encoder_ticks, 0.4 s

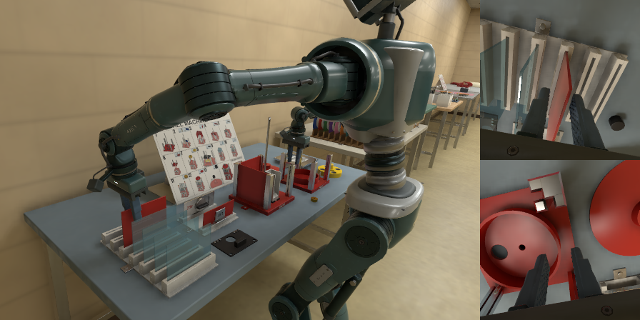R joints 64 59 -94 107 -112 69 -38, 396 -280 806, 1 0 -100, 100 0 1, 28. L joints 84 74 -113 75 106 -62 -95, 417 513 838, 1 -15 -99, 100 0 1, 26. Torso joints 429. Base. Camera -232 909 1255, 58 -74 -33, -77 -63 6
2781,2725,976,3262,778,2833,1616,28,2998,2891,763,2898,3257,1348,962,26,429,0,0,2048

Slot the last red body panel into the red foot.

2781,2725,976,3262,778,2833,1616,28,2998,2891,764,2898,3257,1348,962,0,429,0,0,2048
